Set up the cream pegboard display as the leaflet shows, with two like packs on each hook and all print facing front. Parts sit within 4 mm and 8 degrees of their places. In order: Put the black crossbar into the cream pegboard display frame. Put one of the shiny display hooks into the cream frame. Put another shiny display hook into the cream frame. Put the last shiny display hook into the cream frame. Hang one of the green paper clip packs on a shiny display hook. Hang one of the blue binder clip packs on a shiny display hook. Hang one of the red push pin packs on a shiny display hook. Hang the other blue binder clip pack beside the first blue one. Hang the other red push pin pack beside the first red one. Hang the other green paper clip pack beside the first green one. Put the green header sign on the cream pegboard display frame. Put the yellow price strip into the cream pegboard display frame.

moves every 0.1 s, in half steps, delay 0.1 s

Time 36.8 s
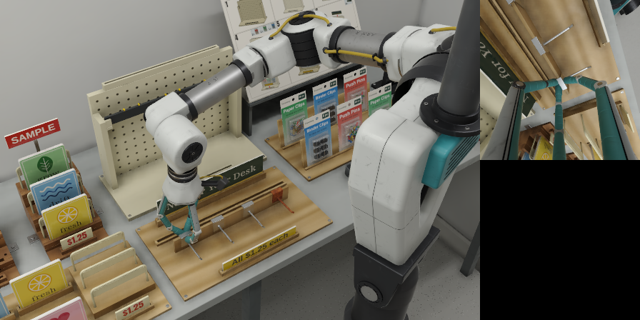C541 R468748476495600508456505410006t500491698i513507699m495499698e535654528

hold
Rm513498495
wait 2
R503482496
R503462496
R501440497t500508497i482489492m515499494
R500424496t500507498i483490493m514499495
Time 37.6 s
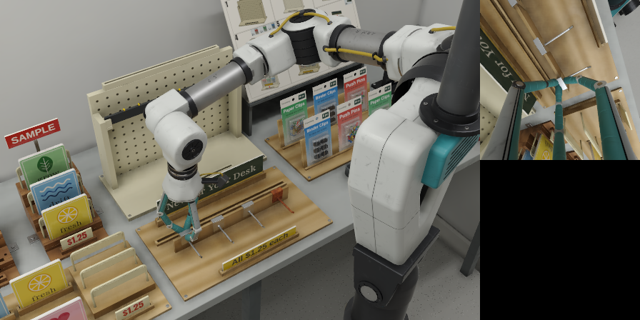C541 R468745476495600508456505410007t500491698i513507699m495500699e535653528

R496404502501500502500t500509497i481489492m516499494
R493386508t500507498i483490493m514500495
R486376525504500503500i483489493
R478374540t500506498e508428521
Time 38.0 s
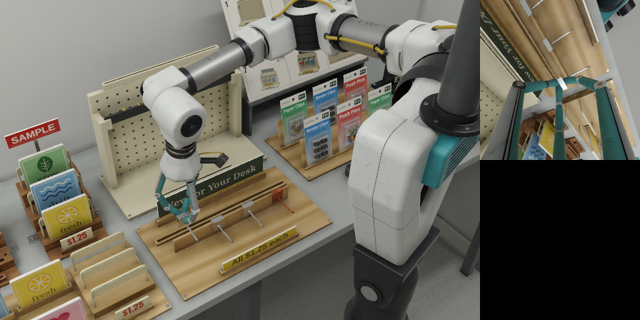C541 R467730477494599508456504410006t500492698i513508700m495500698e536646531

R469384563504500503500e513430521
R459394579504500503500
R455404588504500503500
R451408594504500503500
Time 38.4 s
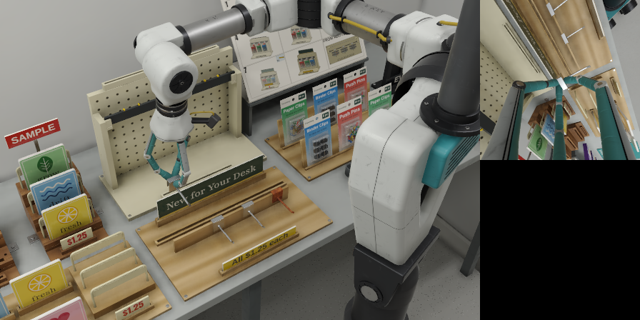C541 R463713485492599510456505410006t500492698i514507700m495500698e537635534

R450410597504500504500i482489492m514501495
R450412597504500504500
R447422600506500504500
R444432602506500504500
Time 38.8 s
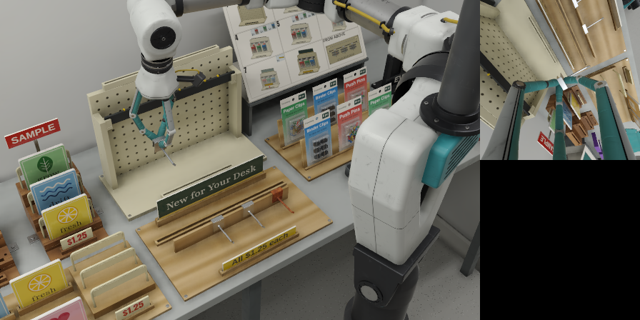C541 R454697503490599512456506410006t500492698i514507700m496500698e539627536

R441452601i481488492m514501496
R441472597
R443494591504498503500t500507497i484491494m513495494
R444508584
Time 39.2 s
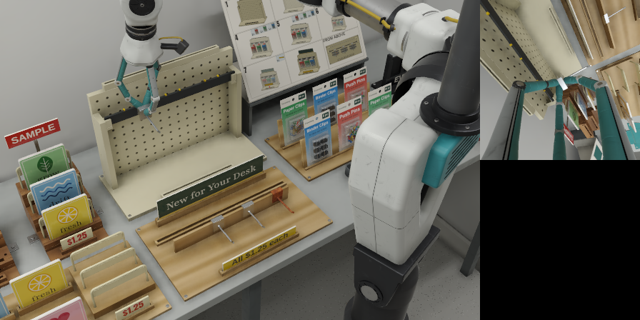C541 R444690520489599513456507411006t500492698i514507700m495500699e538623535

R455512570t500508497i483491493m514494494
R465512551502500504500t500510496i481489492m516494493
R479506529t500511496i479488491m518494492
Rt500507498i485490494m513497495
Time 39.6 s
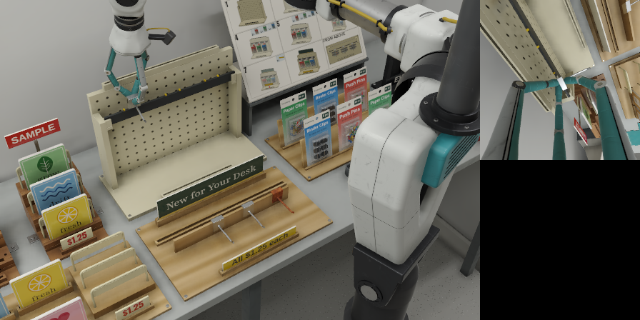C541 R437692531489598514457508410006t500492698i513508700m495499698e534623532

hold
R501498497503500501500
hold
hold
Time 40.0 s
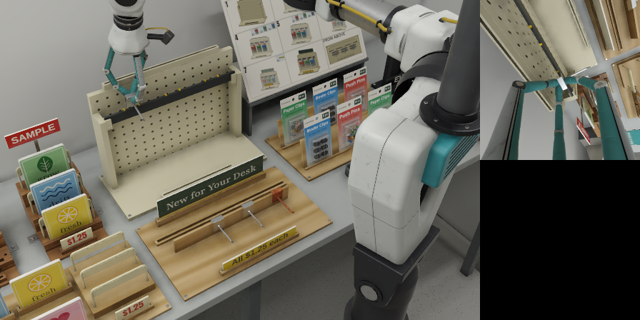C541 R436692533488598514456508410006t500492698i514507700m495499698e534624532

R500508496504496500500
R498518496507494501500m513498495
R494522501507494501500
R492518506504494500500
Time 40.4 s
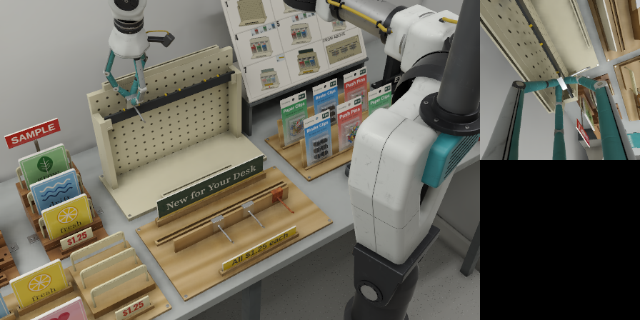C541 R436694533487598516458509410006t500492698i514507700m495499698e534624532

R491514509
R493514508m514498495
R494520505503500501500i485489493
R496524502t500509497i482488493m516496494
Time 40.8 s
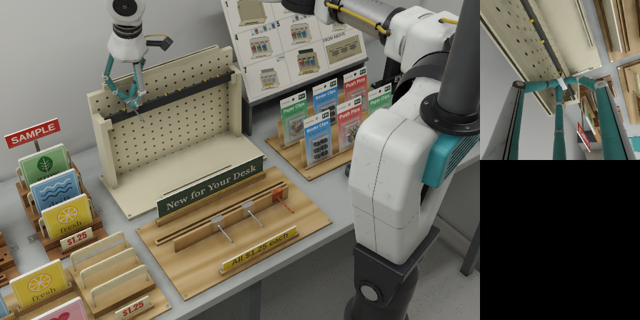C541 R435697535487598517460511409006t500492698i514508699m496500698e533625531

R498528501t500510496i480486492m517495493
R502526499t500512495i479485491m519494491
R502518499
hold
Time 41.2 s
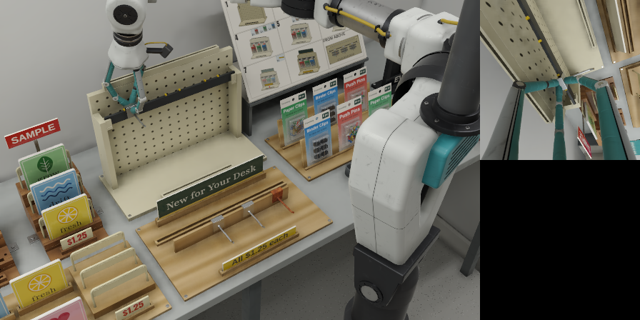C541 R434701535487597518460512409005t500493697i514508699m496500698e533628531

hold
Rt500511496
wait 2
R500500500500500500500t500506498i489492496m510497496
Rt500500499i500500501m500500501
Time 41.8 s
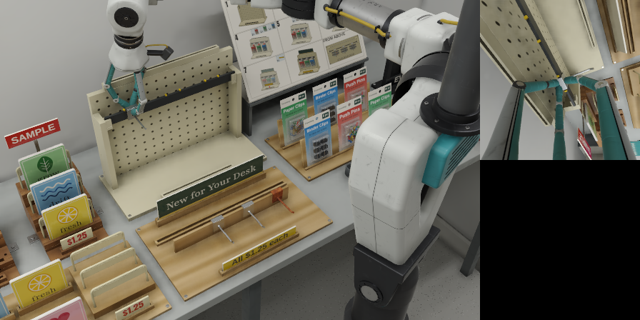C541 R434702535487597518460512409005t500493697i514508699m496500698e533628531

Rt500499500i501500500m499501500
R499498498t500498500i501500500m499501500
Rt500498500i501500499m498501499
Rt500497500i501501499m498501499
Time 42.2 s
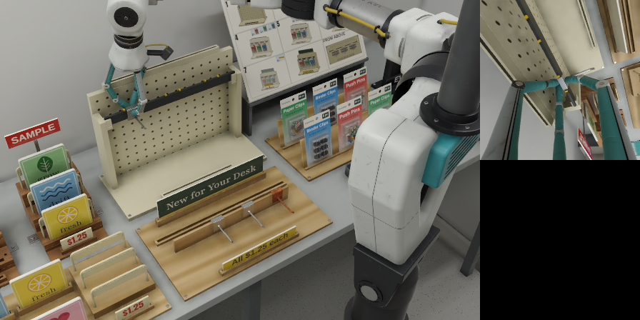C541 R434702535487597518460511409010t500491698i516509700m494501699e533628531

Rt500491501i506504500m489508500
Rt500491501i507504500m489508501
Rt500493501i504502500m491507501
Rt500497501i499500500
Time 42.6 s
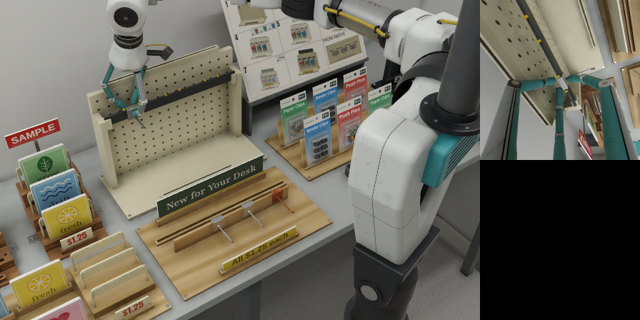C541 R434702535487597518460511409027t500482698i522512699m485507699e533628531

Rt500498501i497498500
Ri496498500
hold
hold
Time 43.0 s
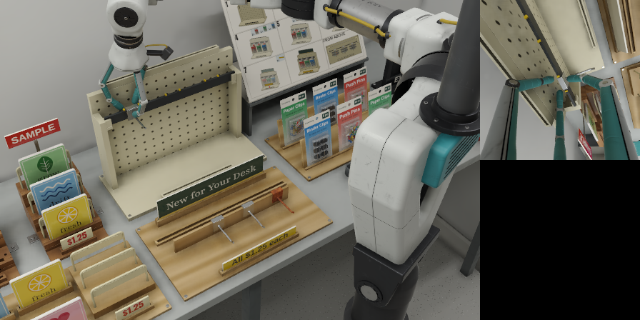C541 R434702535487597518460511409031t500479699i521512699m482510699e533628531

hold
R504478494
R509460487
R524450472
R542452454499500498500
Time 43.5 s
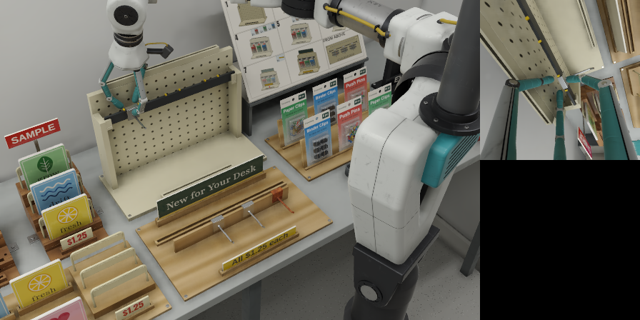C541 R435700535487597518460511409030t500479699i519511699m482510699e533627531

R566464435496502497500
R585476419
R599496408496502496500
R604514403496502496500
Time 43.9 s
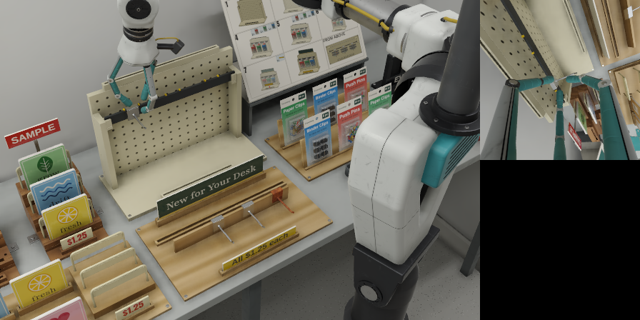C541 R441695528487598517459511409030t500479699i519511699m482510699e539624536

R602538404493502495500e545520527
R596560409493504495500e538528521
R591576414492504493500
R586586417
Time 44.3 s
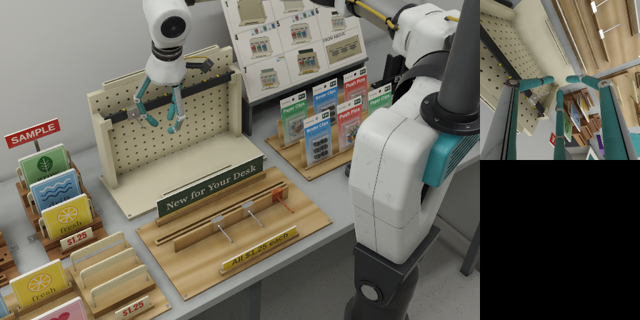C541 R460699511489598515458509410030t500479699i519511699m482510699e547626541

R584590418493502495500
R583592420493502495500
R582596423493502495500
R576598428493502495500
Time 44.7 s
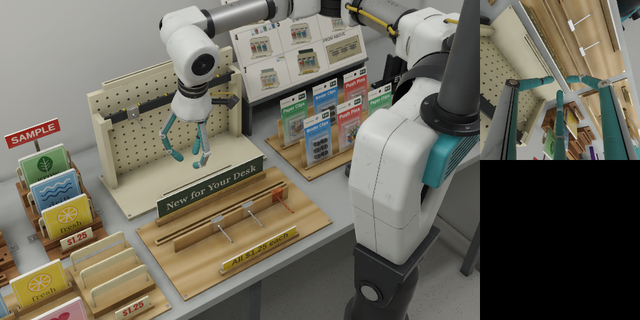C541 R473713498492599512457507410030t500479699i519511699m482510699e550634542

R560602441
R544602458
R523588475e506542495
R513568489
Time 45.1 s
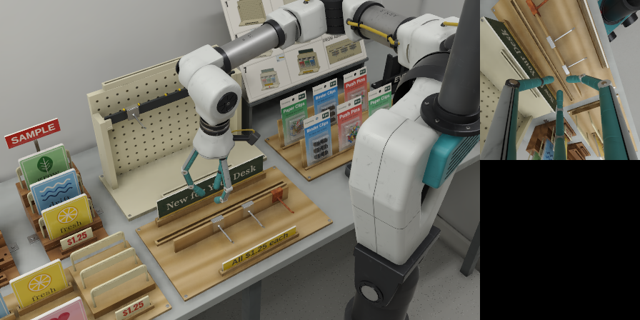C541 R484730488494599509456505410030t500479699i519511699m482510699e552644542

R503540496
hold
hold
hold
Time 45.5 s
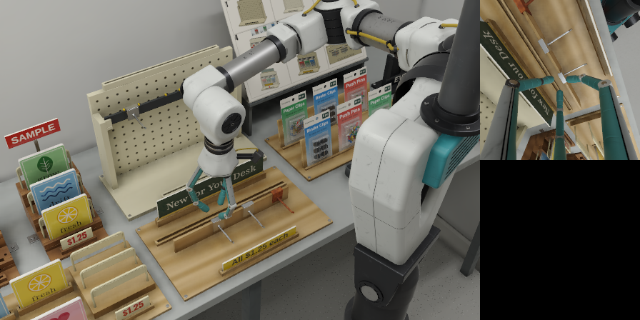C541 R486739487494599509456505410030t500479699i519511699m482510699e552648541

hold
R500512496499502498500
R500524496
R501534497
R501534497500502500500
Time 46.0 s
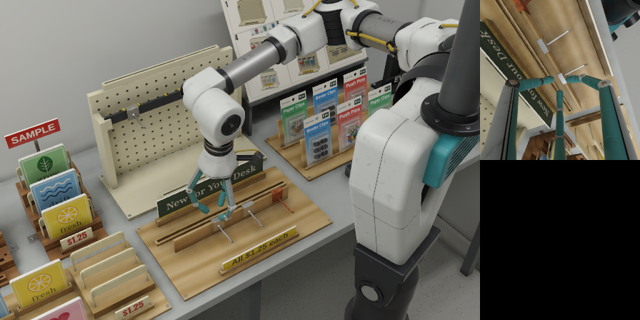C541 R486741487495600508456505410030t500479699i519511699m482510699e552649540

R502530499
R499526498
R499518498
hold
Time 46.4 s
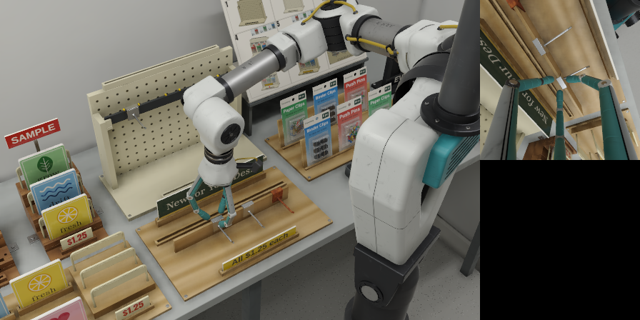C541 R486746487495600508455505411030t500479699i519511699m482510699e552652540

hold
hold
hold
Rt500505500i496498500m504498500
hold
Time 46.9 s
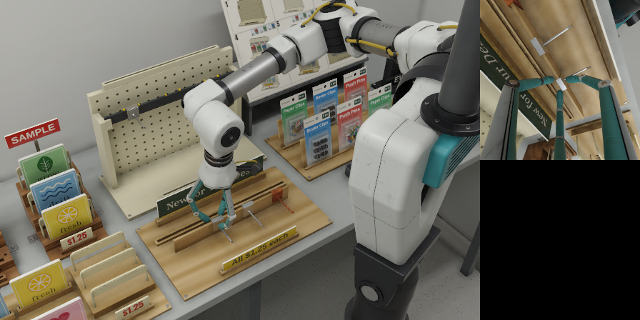C541 R486748487495600508455505411029t500479699i519511699m482510699e552653539

Rt500505500
Rt500505500i497498500m504498500
Rt500505500i497498500
Rt500505500i497498500m504498500
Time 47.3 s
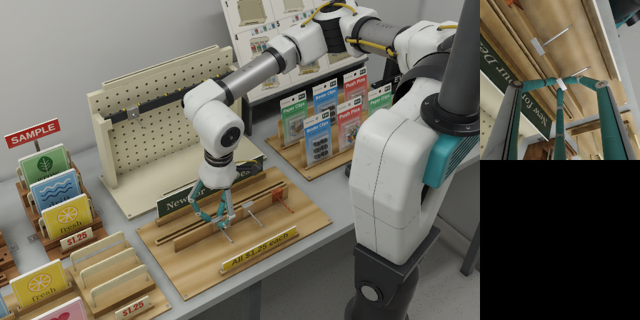C541 R486748487495600508455505411017t500486700i514508699m487507699e552653539

Rt500505500i501500500m504498500
Rt500506500m504498500
Rt500507499m499501500
Rt500507499
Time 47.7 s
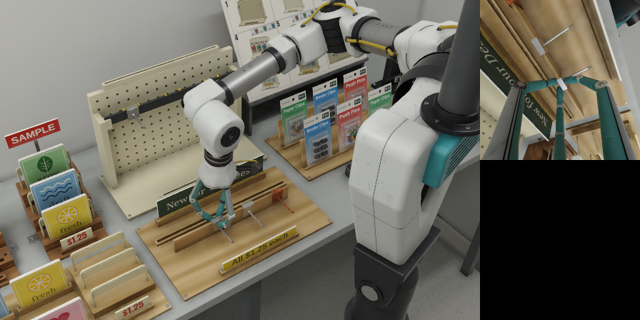C541 R485747488495600508455505411014t500489700i515508699m490506700e552652539

Rt500505498i497498499m504498499
Rt500510496i489493496m513493496
Rt500516493i481489493m520489492
Rt500518492i479488491m519490491
hold
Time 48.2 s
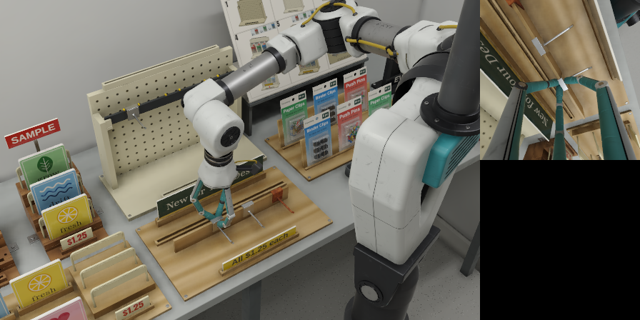C541 R485748488495600508455505411007t500493699i514508699m494501698e553652539

hold
R501480493
R501460493
R501438493
R502422495
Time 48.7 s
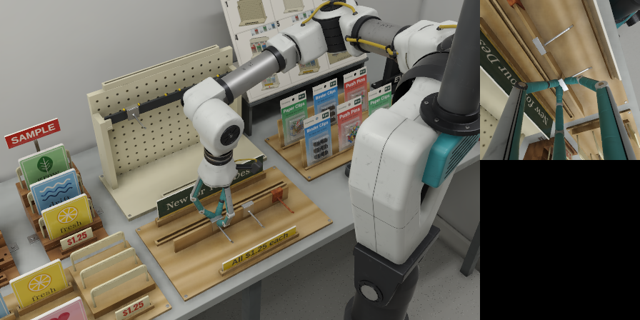C541 R485746488495600508455505411005t500494699i513509699m495501697e552652540

R498402501501500502500
R495384512t500510497i487489495m510496496e509436518
R490376530503500501500
R484374548503500501500
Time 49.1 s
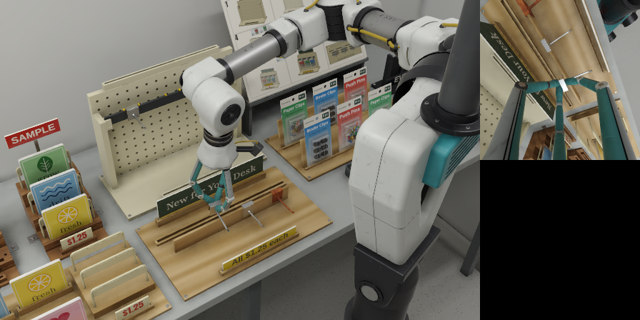C541 R485734488494599508455505411005t500495698i512510699m495501697e553645542

R477384570505500502500
R472396586
R468406597504500503500
R464410603504500503500
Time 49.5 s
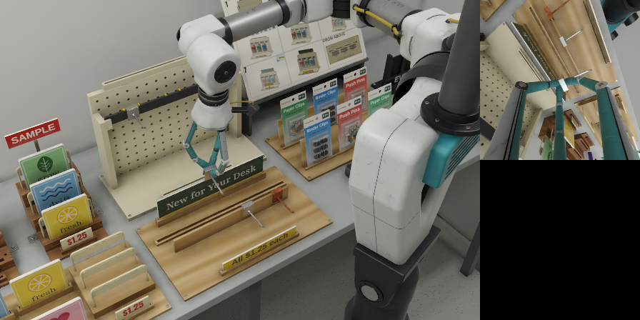C541 R482713498493599510455506411005t500494699i513510699m495501697e557634545

R464412606
R464414606504498503500
R460420607505498502500
R456432609506500504500
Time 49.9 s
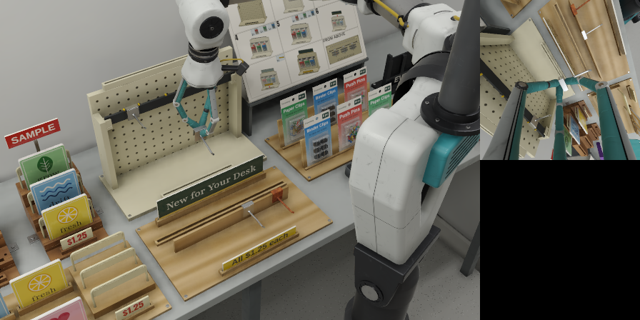C541 R476699516492599511455507411005t500494699i513510699m495501697e561627547

R451450607
R448472602504500503500
R446492597504500503500
R446506588
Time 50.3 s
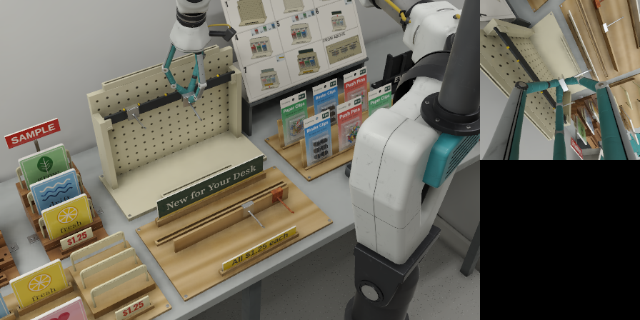C541 R470690532491599513455508411005t500494699i513510699m495501697e561623547

R453512571504500503500e472500489
R465512551t500512495i485488493m512495495
R479506529t500514494i483487492m514493494
Rt500510496i487489494m510496496
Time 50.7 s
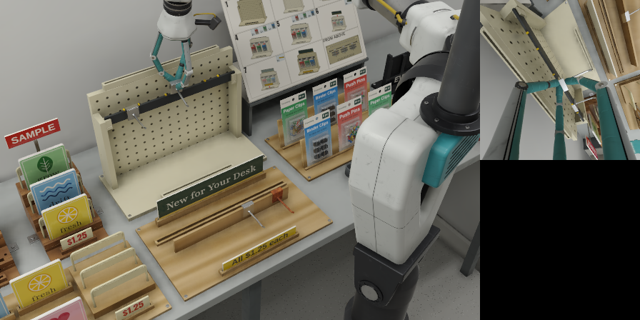C541 R461691546490599514455508411005t500494699i513510699m495501697e557623545

hold
hold
hold
R501504497500496500500
R502512499498490501500
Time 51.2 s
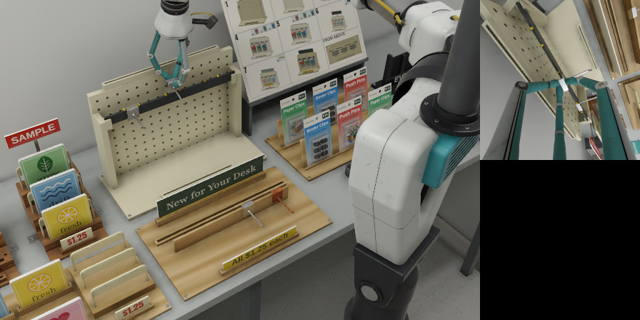C541 R459692549489598515456509411005t500494699i513510699m495501697e556623545

R502518499498486501500
R501520502496486502500
R496514504498488501500
R491510509498492501500
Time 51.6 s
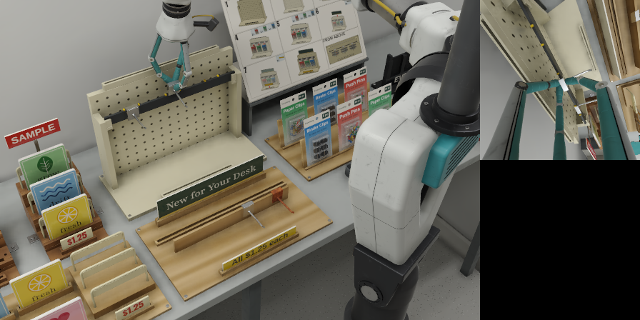C541 R459695549488598513461507408005t500494699i513510699m495501697e557625545

R491508509
R493512508
R496518504
R498524501i487489495
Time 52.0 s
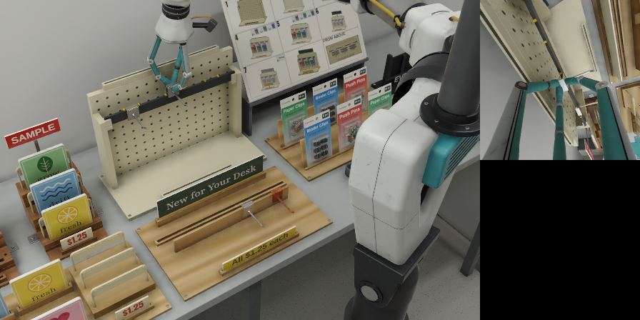C541 R458697551487599512464506407006t500495699i513510699m495501697e556626545

R499526498t500512496i485488494m513494495
R501526497t500513495i483486493m515493494
R501518497t500515494i481485492m517492492
hold
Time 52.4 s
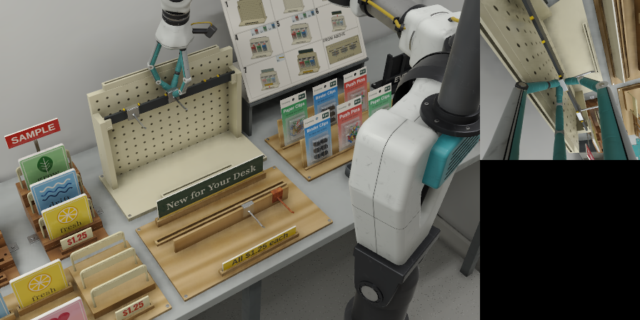C541 R458701551488599511464506407005t500495699i513510699m495501698e556628545

hold
hold
hold
Rt500507497i490493496m508496496
Rt500499500i500500501m500500501
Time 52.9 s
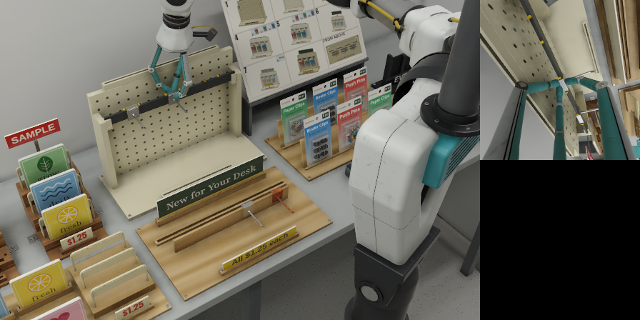C541 R458703551487599512464506407006t500494699i513511699m495501698e556629545

Ri501500500m499500500
Rt500499500i501500500m499501500
Rt500499499i501500499m499501499
Rt500498500i502501500m498501500
Rt500488500i508503500m491506501
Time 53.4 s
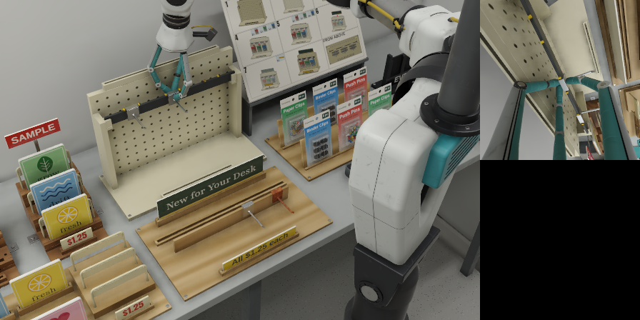C541 R458703551487598512464506407011t500492698i516512699m493502698e556629545

Rt500487501i509503500m490507501
Rt500489501i506501500m492506501
Rt500492501i501499500m496503501
Rt500494501i498498501
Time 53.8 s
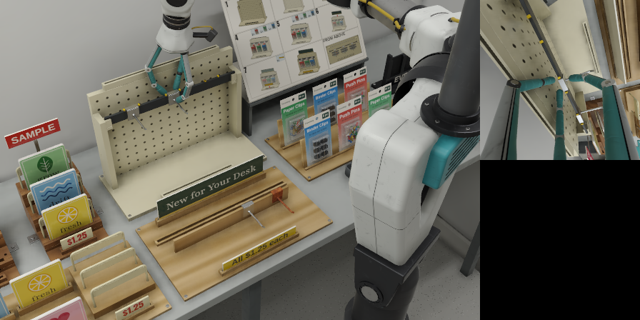C541 R458703551487598512464507407031t500481699i524515699m483509699e556629545

Rt500494501i497498501
Ri496498500m499501500
Rt500495501i496498500
hold
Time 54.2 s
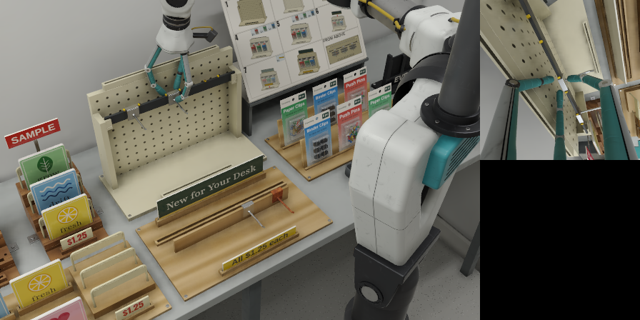C541 R458703550487598513464507407031t500479700i520512700m482510700e556629545

Ri499499500
R501494502t500496500
R503478501
R507462496
R519450479497500499500t500497500
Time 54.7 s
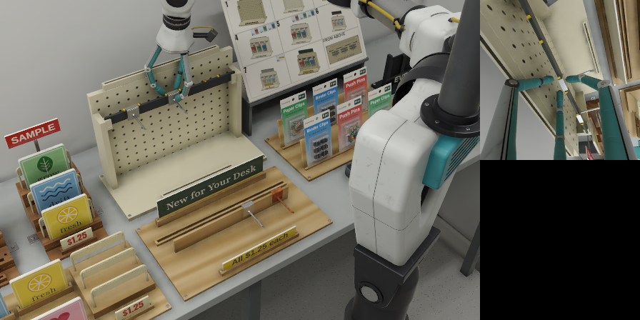C541 R458702551487598513464507407031t500477700i519511700m481511699e557629545

R535452458t500499500
R558462428498502496500t500503500
R577476408498504496500t500504500
R587494393497506495500
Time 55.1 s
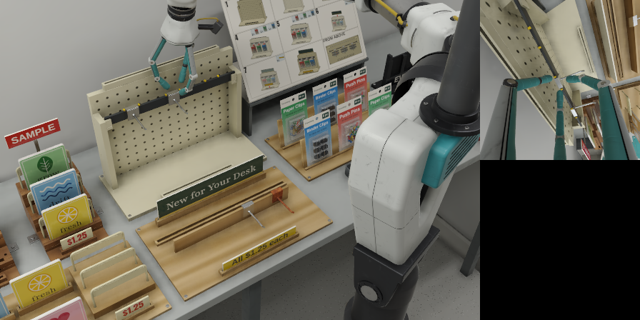C541 R463695546487598512463506407032t500475700i519511700m481511699e560625547

R593512391496508496500
R590536394496508496500
R586558399496508496500
R580576406497506495500e533532508
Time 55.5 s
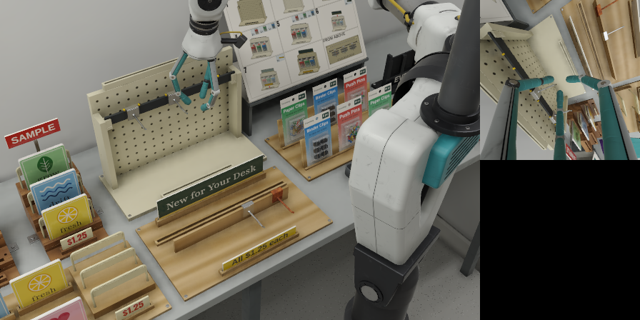C541 R477696529489599511460506409030t500478700i519511700m481511699e569626549

R578586410497506495500e524536504
R576592410497506495500e521540503
R574594411496508496500e518548500
R571596415e514552497
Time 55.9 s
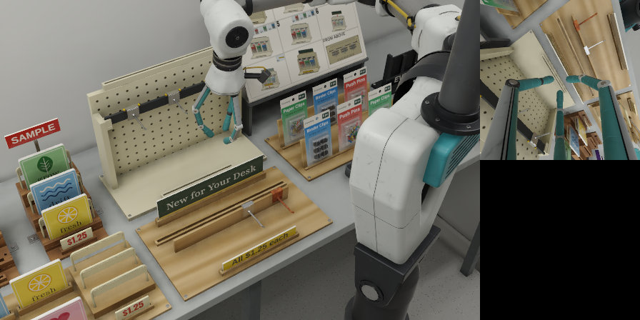C541 R490710515492599510457506410030t500478700i519511700m481511699e573632550

R568598421496506497500e514552497
R554600437496504497500
R540600455498504496500
R521588474
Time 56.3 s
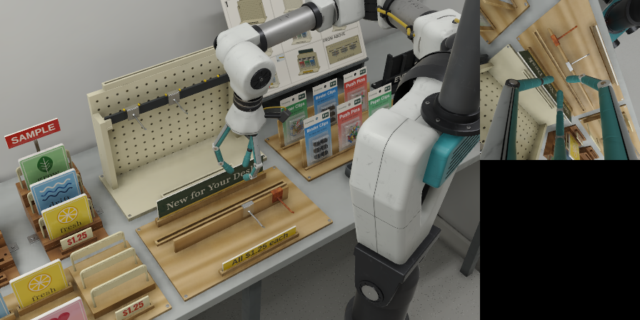C541 R500724503494599509454505411030t500478700i519511700m481511699e574640550

R510568488
R502540495
hold
hold
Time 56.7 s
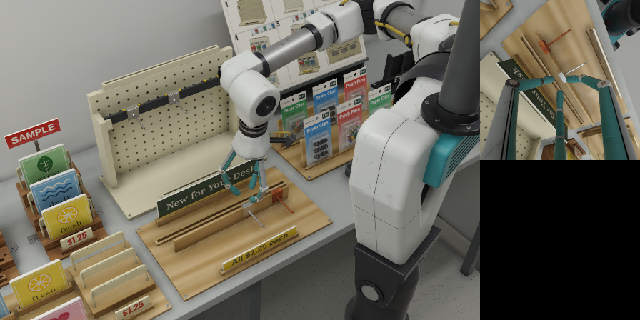C541 R504738499495600508453505412030t500478700i519511700m481511699e573647548

hold
R501498497
hold
R501504497
R500518496500498500500
R498530496500496500500
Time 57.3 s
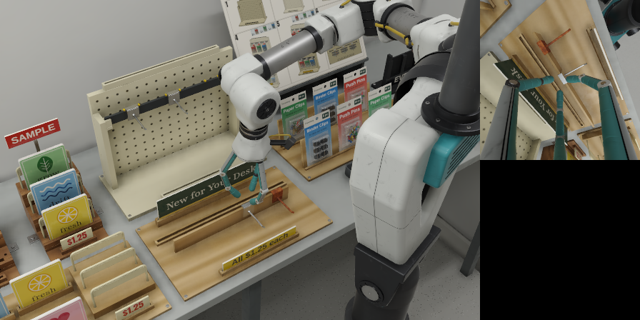C541 R504739499495600508453505412030t500478700i519511700m481511699e573647548

R498534496
R498532496
R499530498501498502500
R499522498
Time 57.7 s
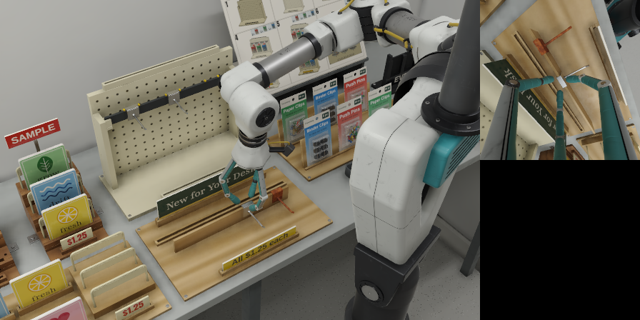C541 R503744499495600508454505411030t500478700i519511700m481511699e573650547

hold
hold
hold
hold
Rt500505500i495497500m504498500
